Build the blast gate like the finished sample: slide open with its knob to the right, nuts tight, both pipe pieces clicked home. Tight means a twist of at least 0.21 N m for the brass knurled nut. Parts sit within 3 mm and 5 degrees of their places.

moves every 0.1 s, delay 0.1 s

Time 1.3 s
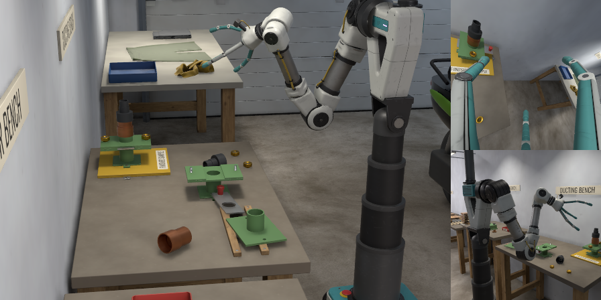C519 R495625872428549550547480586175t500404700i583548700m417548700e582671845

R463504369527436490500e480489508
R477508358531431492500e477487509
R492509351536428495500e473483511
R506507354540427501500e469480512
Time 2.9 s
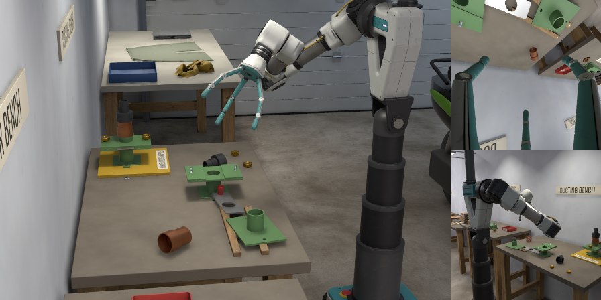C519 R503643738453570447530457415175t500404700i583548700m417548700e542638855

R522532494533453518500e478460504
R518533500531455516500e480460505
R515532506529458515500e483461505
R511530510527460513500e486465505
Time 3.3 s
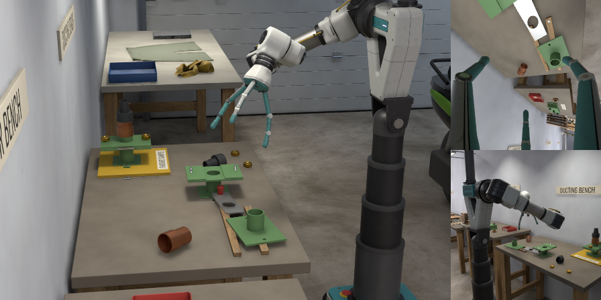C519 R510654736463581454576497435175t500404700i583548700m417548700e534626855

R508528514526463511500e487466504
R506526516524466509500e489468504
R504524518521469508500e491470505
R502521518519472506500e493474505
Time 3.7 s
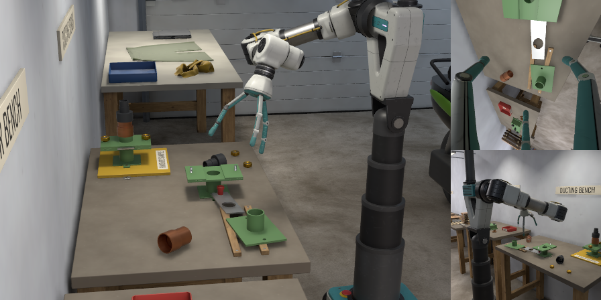C519 R514664740469588464594522474175t500404700i583548700m417548700e530615855

R501518518517476505500e494476505
R500515517515479504500e495479504
R500512515512482503500e496481504
R500510513510486502500e497485503
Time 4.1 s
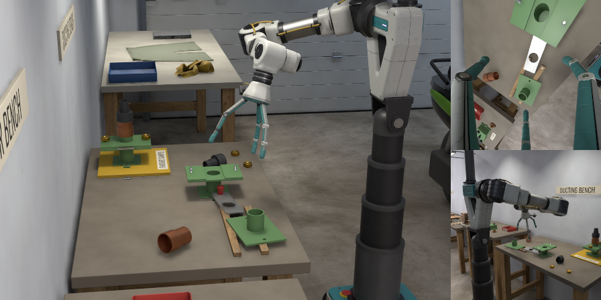C519 R514671747473592474595530506175t500404700i583548700m417548700e528607856

R500506510508489501500
R501505507506493501500
hold
hold
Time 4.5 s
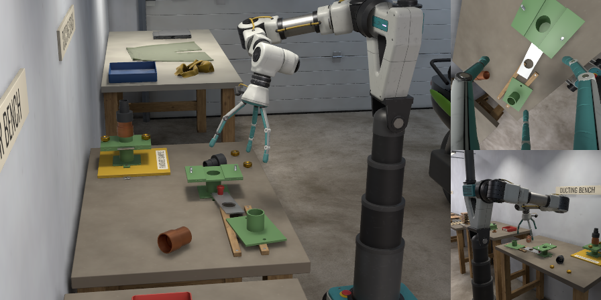C519 R514674751474594479593530522175t500404700i583548700m417548700e527603857

hold
R501499499500499500500
hold
hold
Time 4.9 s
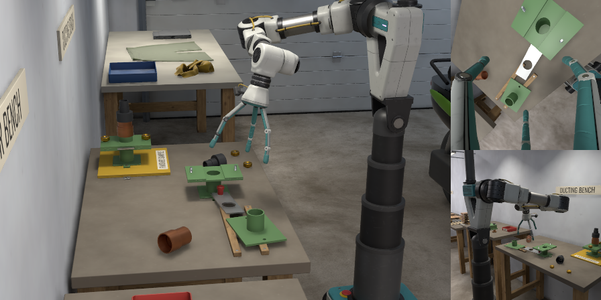C519 R514674751475595480592530524175t500404700i583548700m417548700e527603857

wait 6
R502498499
R503498499
hold
hold
hold
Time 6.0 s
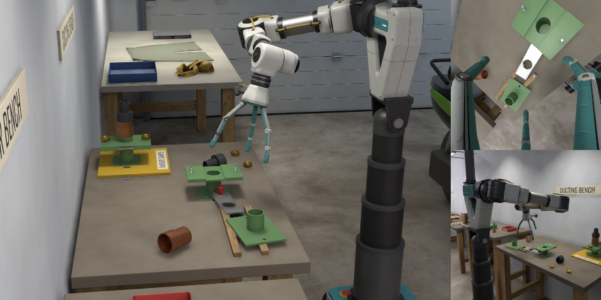C519 R514674751475595479592530524175t500404700i583548700m417548700e527603857

Rt500504499i496498499m504498499
Ri488493503m512493503
Rt500506500i476486507m524486507
Rt500510500i476486505m524486505
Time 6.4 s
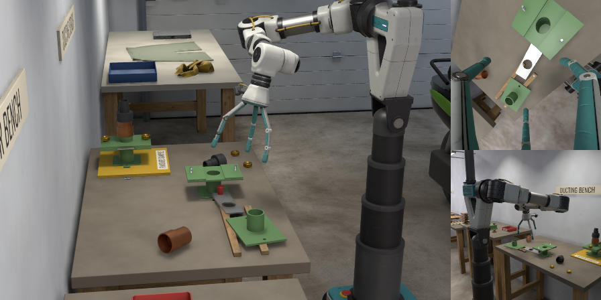C519 R514674751475595479592530524164t500408699i575543701m425543701e527603857

Rt500510501i475486504m525486504
Rt500509500i475486501m525486501
Rt500505500i476486500m524486500
Ri476486498m524486498
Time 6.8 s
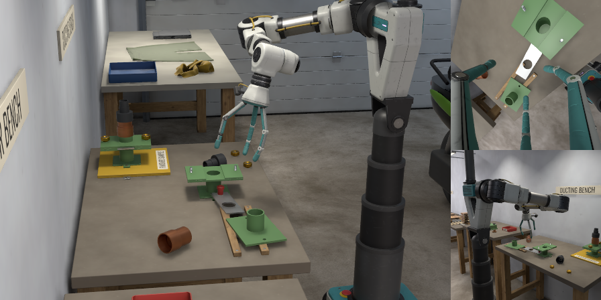C519 R514674751475595479592530524105t500420699i542524706m458524706e527603857

Ri478487496m522487496
Ri483490495m517490495
Ri488493495m512493495
hold
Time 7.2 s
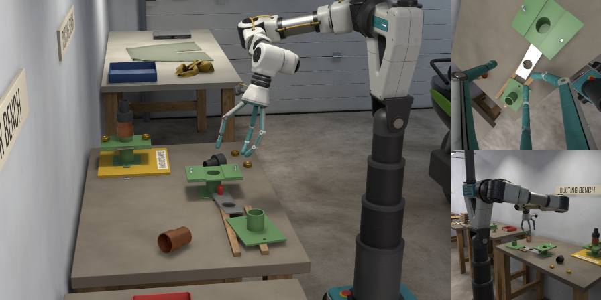C519 R514674751475595479592530524066t500422699i517510702m483510702e527603857

hold
hold
R500509497504500498500
R499519494509501495500
R497534490516501491500
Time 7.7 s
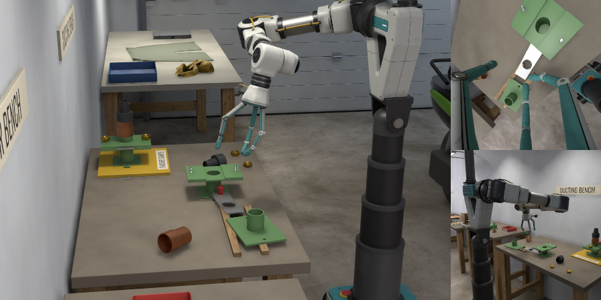C519 R514674751475595480592530524057t500422699i511507699m489507699e527603856

R496545487520501488500
R496552488520500488500
R497553490517500489500
R498546495512500493500
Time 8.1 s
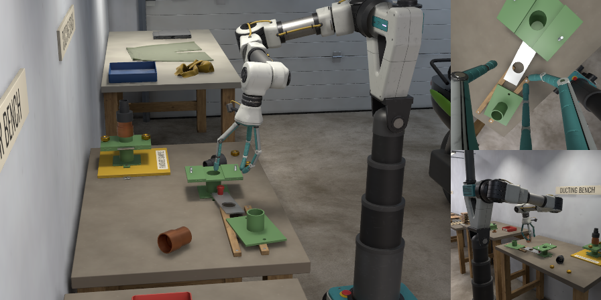C519 R513690749488599501595512528057t500422699i511507699m489507699e525605841

R499536498
R500523500
hold
R501503500500500500500
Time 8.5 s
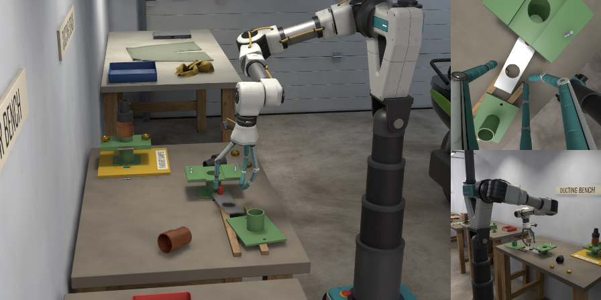C519 R513701749493599509596505529057t500422699i511507699m489507699e526610832

hold
hold
R501499499
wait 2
R500508500
R499517501500500501500
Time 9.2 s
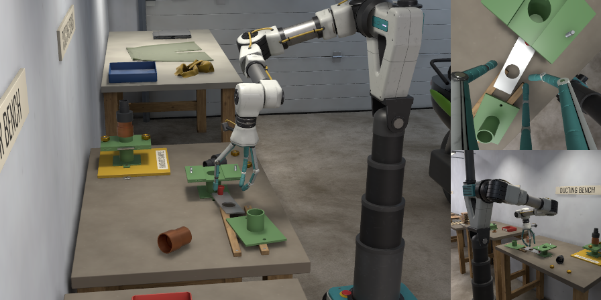C519 R513701749493599508596504529057t500422699i511507699m489507699e526610832

R498525502
R497526502
R497525501500500501500
R498524501
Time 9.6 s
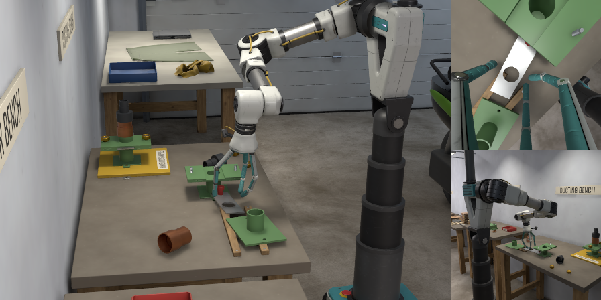C519 R512708750492599509596505529057t500422699i511507699m489507699e527614832

R497519500
R495513499
hold
R498503499
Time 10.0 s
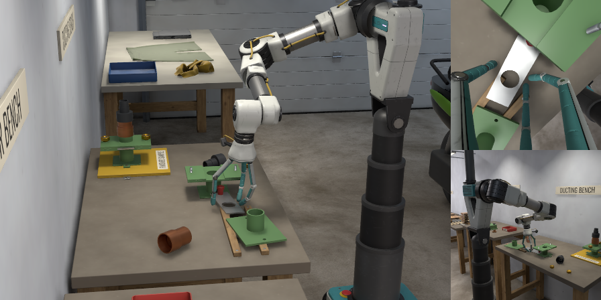C519 R511714750492599509596505528057t500422699i511507699m489507699e528617831

hold
hold
hold
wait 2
Rt500514502
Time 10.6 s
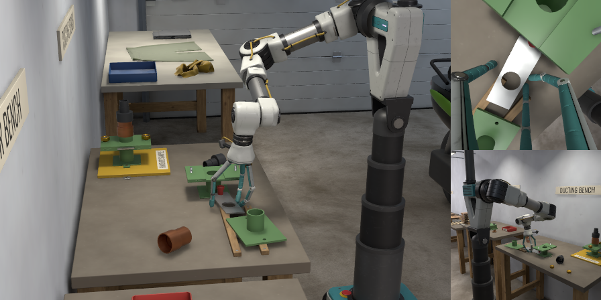C519 R510716750492599509596505529057t500422699i511507699m489507699e528617831

hold
Rt500514501
Rt500513500
Rt500511500
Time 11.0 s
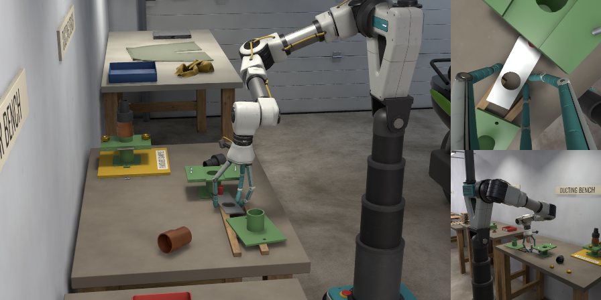C519 R510716750492599508596505529047t500436701i511507699m489507699e528617831

Rt500514500
Rt500514500i500497500m500497500
Ri500495500m500495500
Ri500491500m500491500
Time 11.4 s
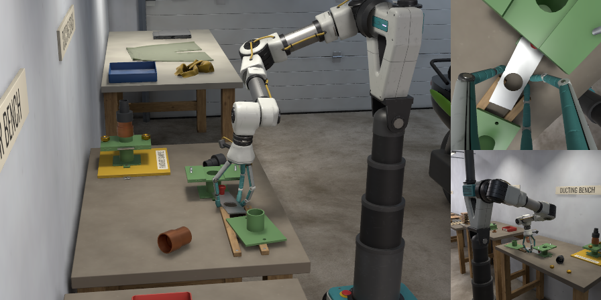C519 R510716750492599509596505529045t500444701i511510700m488510700e528617831

Ri499489499m501489499
Ri498488498m502488498
hold
hold
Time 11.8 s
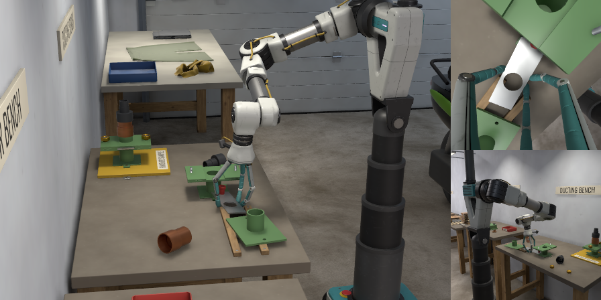C519 R510715750492599508596505529044t500443701i512508701m488508701e528617831

R500494498
R499489495
R493486487500501500500e497490490
R487487480499502499500
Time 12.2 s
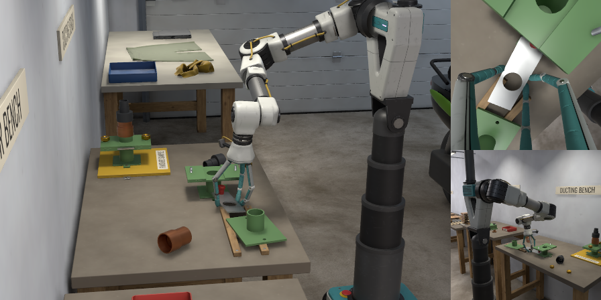C519 R510715750492599509596505529044t500442701i511507700m488507701e528617831

R480489472499504498500
R475491467499505498500
R473494464499505498500
R473497463498505498500
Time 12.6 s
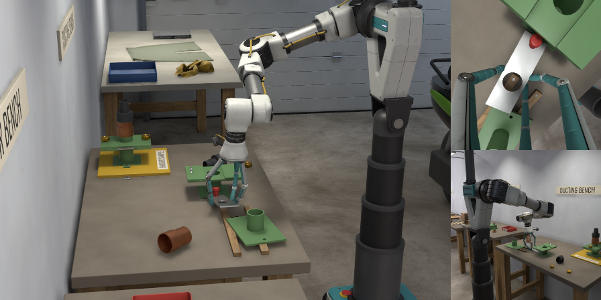C519 R504711742494600508597504525043t500442701i511507700m488505700e528615823

R473500464498505498500
R474503466498505499500
R481508474i500498498m501507499
R488513483499502500500m501510499
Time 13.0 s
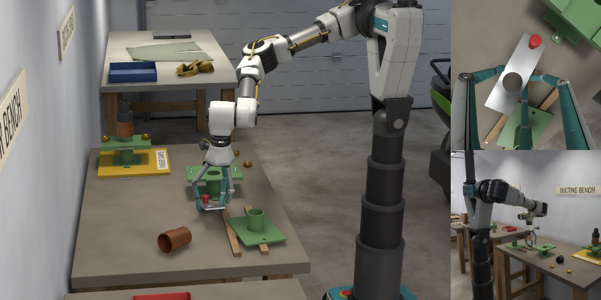C519 R496711732497600507598502520043t500442701i511507700m488503700e531615809

R495514492i501496498m501510498
R498512497i499490498m501503499
Ri495487497m500495499
Ri495487498m501489500
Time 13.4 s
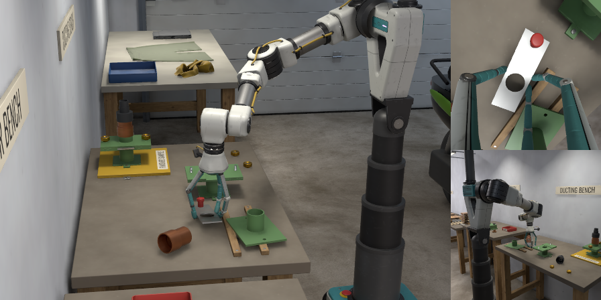C519 R492715727498600506598501518047t500447701i514512700m489515699e534617802

hold
Ri496493500m500489501
Ri495491499m500489501
Ri494490498
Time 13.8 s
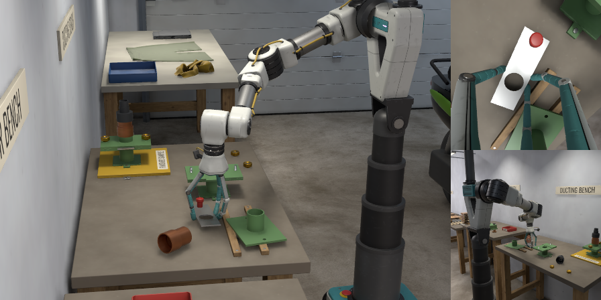C519 R492716727498600506598501518045t500445701i513509700m489511700e534617801

Ri493487496m500492500
Rt500512500i494487496
Ri495487496
R501502500
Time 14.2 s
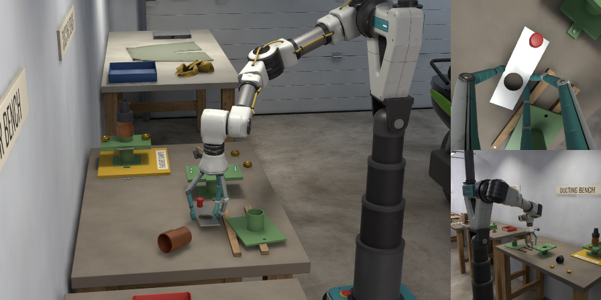C519 R492716727498600505598501518044t500443701i512508701m489509701e534617801

hold
hold
Rt500490500i507504500m493504500
Rt500487500i506504500m494504500
Rt500486499i506504500m493504500
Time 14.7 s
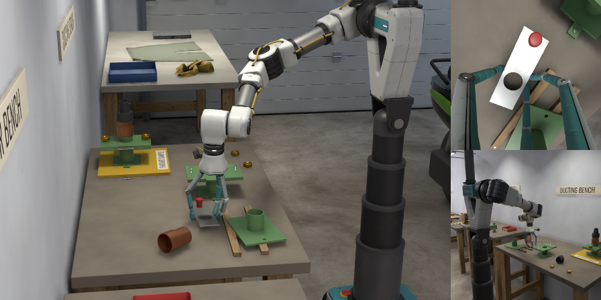C519 R492716727498600506598501518050t500439702i515508700m488509699e534617801

Ri502502500m491505502
Rt500501500i499499500m490505503
Rt500505501i498499500m492504503
Rt500505501i498499500m494502502
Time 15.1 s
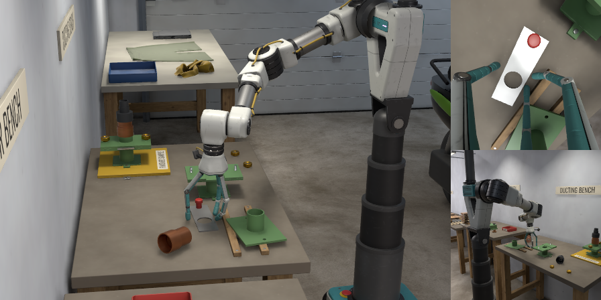C519 R492716727498600506598501518060t500430701i518511700m485511699e534617801

Rm496501502
Rt500501500m499499502
Rt500501500m500498502
Rm501497502
R501501500501500500500m500498502
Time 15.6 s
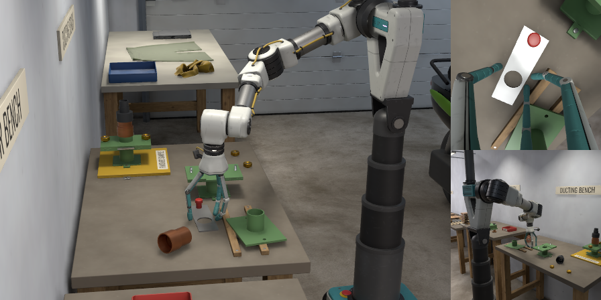C519 R492716727498600505598501518056t500434702i517510700m486510700e534617801

Rm498499502
R500502501m496500501
Rm494501501
R501500501m493502501
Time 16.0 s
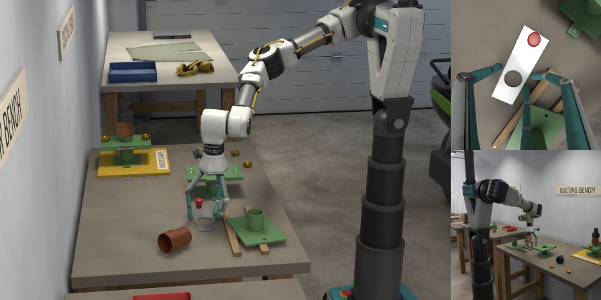C519 R492716727498600506598501518055t500434702i517510700m487510701e534617801

R501489501500501500500m492502501
R500476504499503501500m492502501
R494464517494511505500t500499500m496502500e480484545
R489459533488520509500t500496499m503499499e475484575
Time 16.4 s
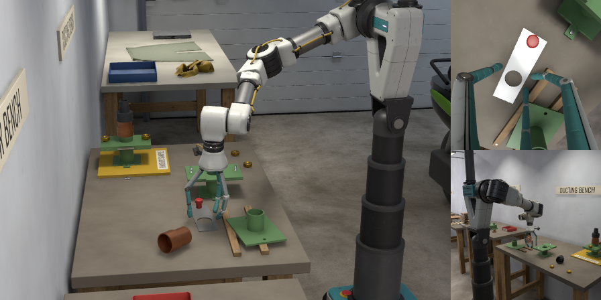C519 R492712727497600505599502516061t500434702i517510700m478512701e533616803

R484462548482528511500t500494499m505498499
R483467554479531511500t500495499m504498499
R485473549479528508500t500497499
R489479538483523506500t500498499i501500499m501499499
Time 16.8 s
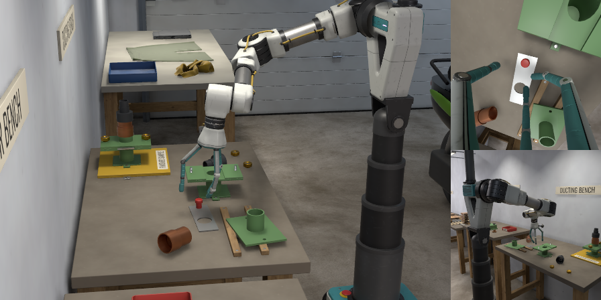C519 R486702738486599492599513491062t500428701i517510700m482511700e527613829

R494487523489515503500
hold
hold
hold
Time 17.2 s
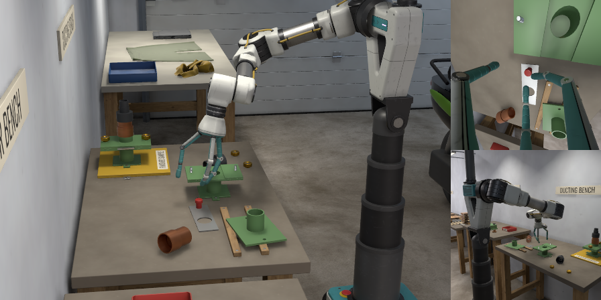C519 R483697748478596481594515469063t500427700i517510699m483510699e528614847

hold
hold
hold
hold
Rt500523501i504502500m496502500
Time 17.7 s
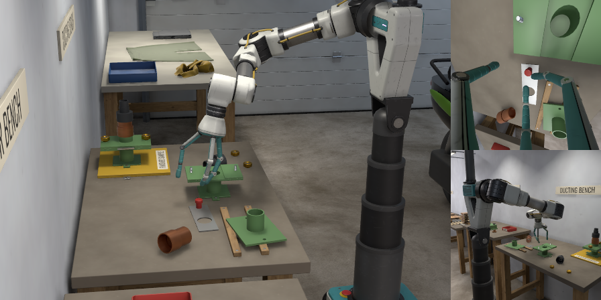C519 R483697748478596481594515469063t500427700i517510699m483510699e528614847

Rt500528501
Rt500528500m496502500
Rt500523499
Rt500521499
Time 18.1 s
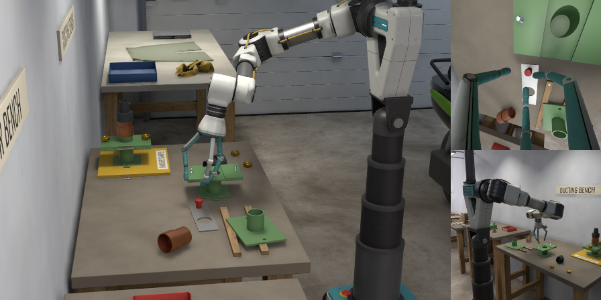C519 R483697748479596481594515469050t500454701i521512699m480512700e528614847

hold
hold
hold
hold
R498505497503500496500
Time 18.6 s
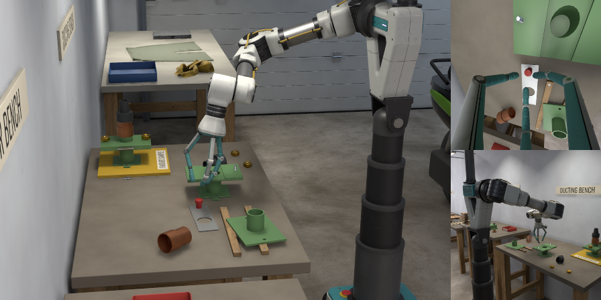C519 R483697748479596481594515469037t500475700i521512699m479512700e528614847

R496512495506500492500
R493520492509500487500
R492525489510499484500
R494528490509499485500
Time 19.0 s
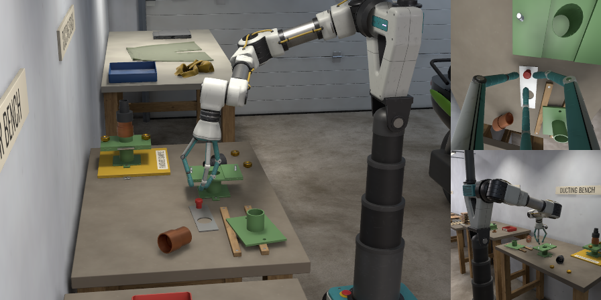C519 R481701747487598487595508469037t500475700i521512699m479512700e527614841

R497529491507500488500
R500529495505500493500
R501526497
R501518499
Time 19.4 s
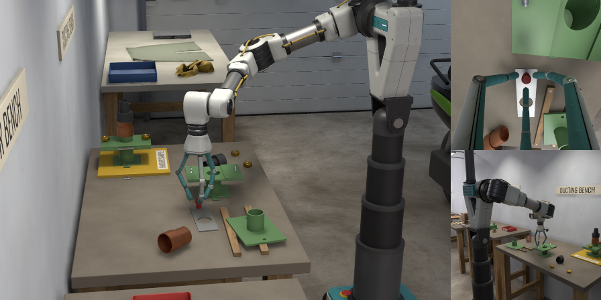C519 R481711745501600494595498470037t500475700i521512699m479512700e528616826

hold
R501502499
hold
hold
hold
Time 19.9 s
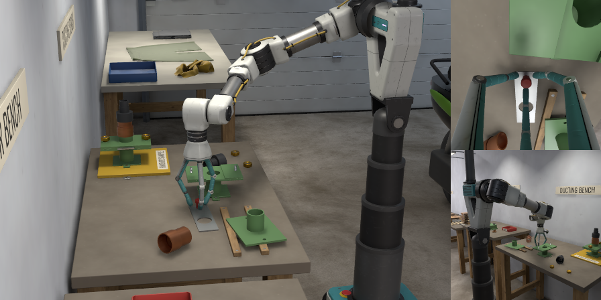C519 R481714745501600495595498470037t500475700i521512699m479512700e529618823

hold
Rt500506500i496497500m505497500
Rt500512500i491495500m510494500
Rt500512500i490494500m510494500
Rt500506500i492495500m505497500
Rt500501500i496498500m504498500
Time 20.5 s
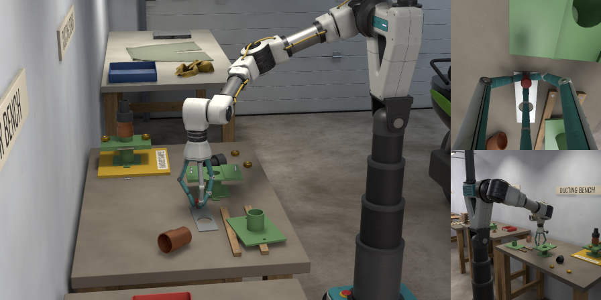C519 R481714745501600495595498470016t500486700i513508700m488507700e529618823

Rt500506497i494497497m507496497
Rt500513495i487493494m515492494
Rt500517493i481489491m520488490
R501492500t500513496i484490493m517490493
R502480500t500510497i487492495m513492495
R502465505e491482514
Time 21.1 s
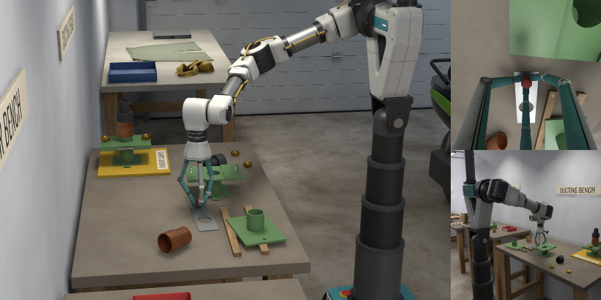C519 R481714745501600495595498470012t500489698i512507699m489506699e529618823

R503451513500501500500e489475526
R504443525500502500500i486491494m515491493e488471538
R505440535t500512496i484490493m517490492
R507445545500502499500t500514495i482488492m519489491
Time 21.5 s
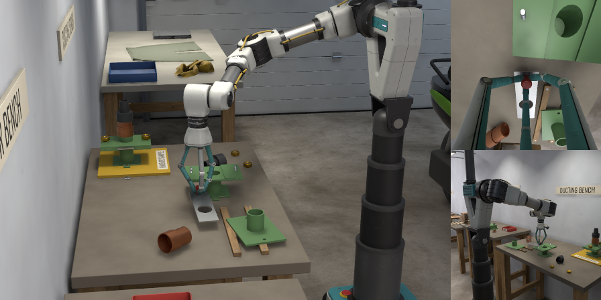C519 R481702748500600495595498469013t500488699i512507699m489507700e526611831

R508453553500503499500i481488492m520489491
R509464560500503499500
R510476566500503499500
R511485569e514490567
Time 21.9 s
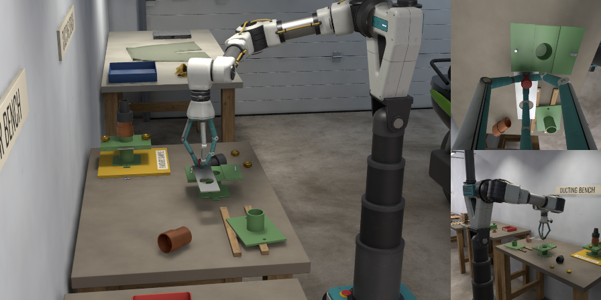C519 R483687764500600495594498467012t500489699i512507699m489506699e526604849

R511492571500503500500e518491566
R510496569
R510498565501503500500
R508503554
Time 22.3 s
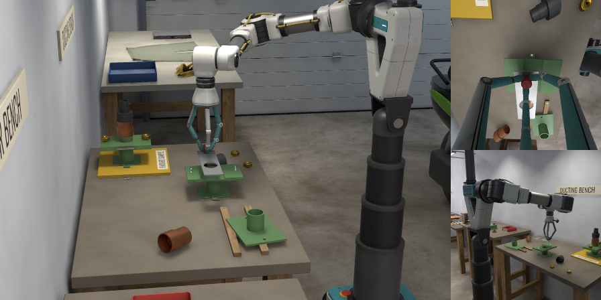C519 R486683786500600494593498464012t500489699i512507699m489506699e531601870

R507511538
R505516521
R503516509500500499500
R501513502
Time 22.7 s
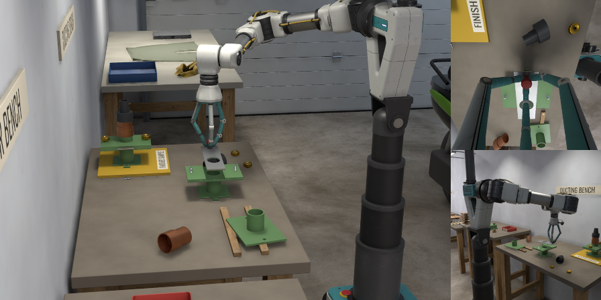C519 R488686800500600495593498463012t500489699i512507699m489506699e536602881

R501510500
R501508499
hold
hold
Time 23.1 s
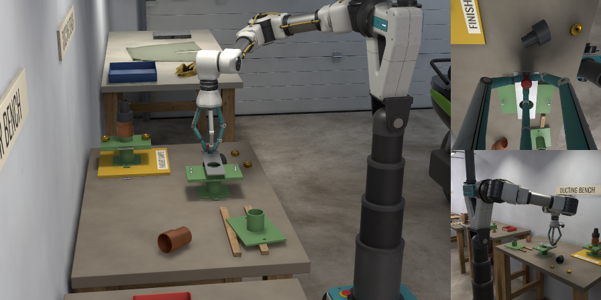C519 R488690801501600495593497463012t500489699i512507699m489506699e537604881

hold
hold
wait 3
R502502501496501501500
R502506502492501502500
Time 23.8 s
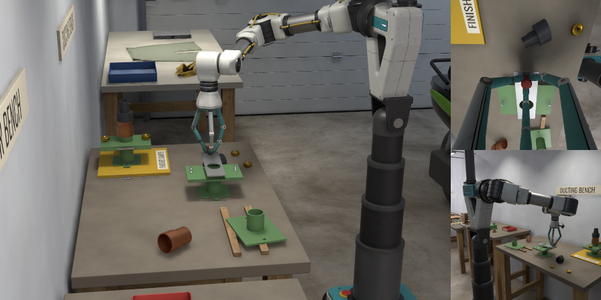C519 R488691801501600495593497463012t500489699i512507699m489506699e537604881

R501510504489501503500
R501511504489501503500t500513496m521489491
R501510503491501503500
R501507501
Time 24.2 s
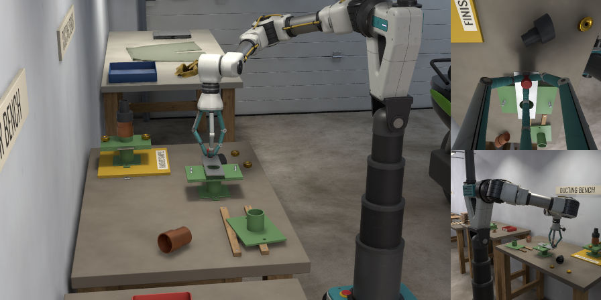C519 R488694802498599484592496462012t500489699i512507699m489507699e541606887

R501505499
R501503499
R502502499
hold
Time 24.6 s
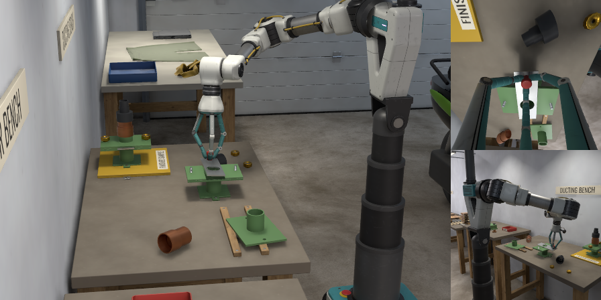C519 R488696802496598481592496462012t500488699i512507699m490506699e543607889

R504499500
R504499500500500499500
R502499499501500498500
R501500499502500496500
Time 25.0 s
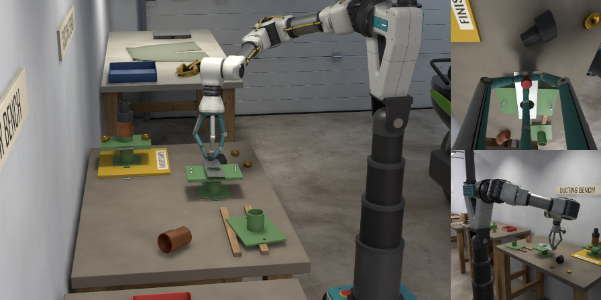C519 R489697802497598481592496462012t500488699i512507699m490506699e543607889

R499500498503500495500
R499499498503500495500
R500499498503500496500
R500498498503500498500
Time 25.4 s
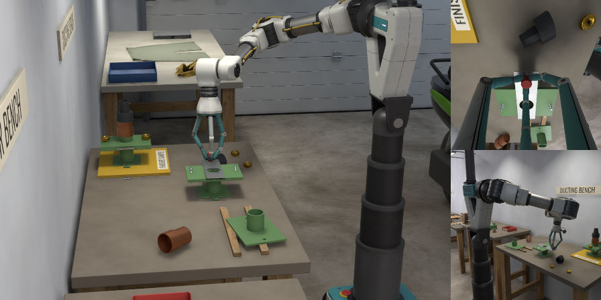C519 R489697802502599484592492461012t500488699i512507699m489506699e541607886

R501498498503500499500
R501498498
hold
R501498499501500501500
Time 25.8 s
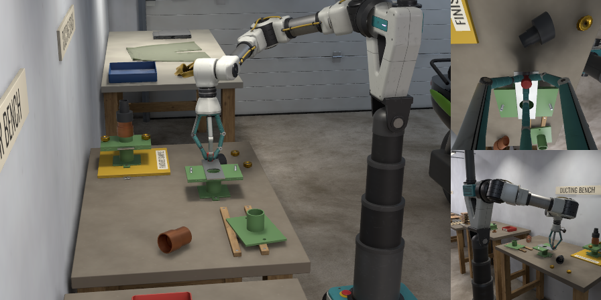C519 R488697801503599487592492461012t500488699i512507699m490506699e540607884

hold
hold
R501499499
hold
Rt500510497i485491494m516491493
